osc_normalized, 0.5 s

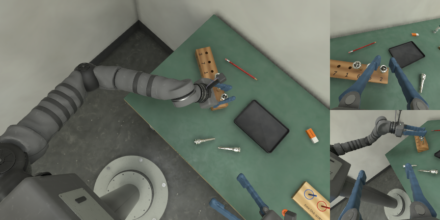R 386 -242 229, 10 94 -33, 87 -24 -43, 124. L 675 -51 130, 65 -45 -62, -57 -82 0, 27. Camera 311 -44 983, 17 15 -97, 67 -74 0

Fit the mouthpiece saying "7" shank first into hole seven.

[0.000, 0.000, 0.000, 0.000, 0.000, 0.000, -1.00, 0.002, 0.000, -0.196, 0.000, 0.000, 0.000, 0.57]
